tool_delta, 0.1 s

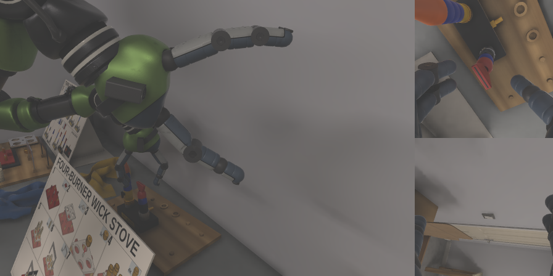R 43 91 303, 97 24 -2, 24 -97 0, 126, tips 0 -75 146, 12 74 147, -12 74 147. L -172 407 716, -8 100 -1, 99 8 11, 60, tips 0 39 145, 12 -38 147, -12 -38 146. Base. Camera 562, 0 37 93, 100 0 0

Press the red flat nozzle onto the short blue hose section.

R500500500t500500500i500500500m500500500 L505474438495499500501t500500500i500499499m500500500 B500500500
